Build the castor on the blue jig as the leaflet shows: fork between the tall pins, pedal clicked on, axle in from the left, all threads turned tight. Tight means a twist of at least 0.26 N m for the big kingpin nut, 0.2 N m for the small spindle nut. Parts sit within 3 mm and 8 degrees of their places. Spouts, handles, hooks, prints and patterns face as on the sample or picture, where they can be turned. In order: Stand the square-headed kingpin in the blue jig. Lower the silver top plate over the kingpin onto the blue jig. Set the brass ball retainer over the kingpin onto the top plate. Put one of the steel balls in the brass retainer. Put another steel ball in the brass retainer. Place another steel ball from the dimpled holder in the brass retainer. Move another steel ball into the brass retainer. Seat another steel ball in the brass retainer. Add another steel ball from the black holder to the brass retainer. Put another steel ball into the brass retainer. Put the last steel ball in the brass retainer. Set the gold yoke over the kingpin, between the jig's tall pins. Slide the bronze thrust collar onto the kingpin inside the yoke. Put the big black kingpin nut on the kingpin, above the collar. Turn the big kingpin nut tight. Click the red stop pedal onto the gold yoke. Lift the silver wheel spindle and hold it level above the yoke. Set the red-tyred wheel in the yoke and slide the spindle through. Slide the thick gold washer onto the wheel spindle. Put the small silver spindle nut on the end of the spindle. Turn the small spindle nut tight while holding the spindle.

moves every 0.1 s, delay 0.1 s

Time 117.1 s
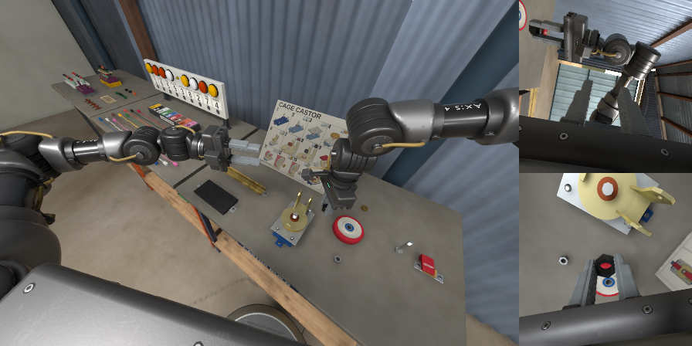C546 R549615324501600500489500599023e605525302 L501568331597500477500400499034e374561320

R451500510500478501500
R465518507500484501500
R482533504500492500500
R496535502500497500500 L501500500
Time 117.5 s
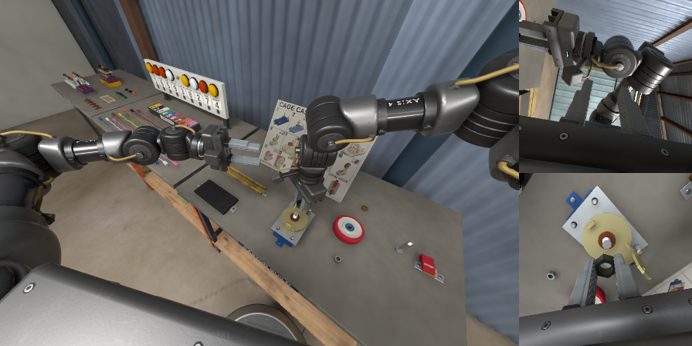C546 R532618328500600500463501593023e587524308 L501567331597500477500400499034e375561320

R500527500
R501515500
hold
hold
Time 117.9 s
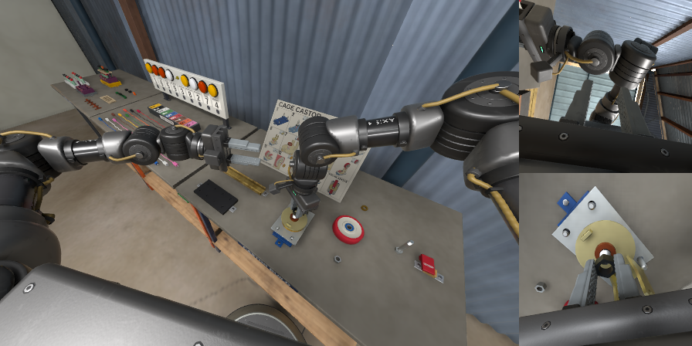C546 R532628328500600500462500593023e584533311 L501567331597500477500400499034e374561319

hold
hold
R501503499
R500505498501501501500
R500506499
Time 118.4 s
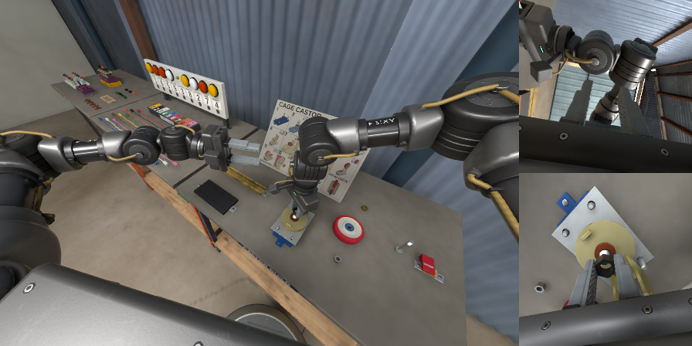C546 R532628328500600500462500593023e584533311 L501567331597500477500400499034e374561319

R500504500500500500500
hold
hold
hold
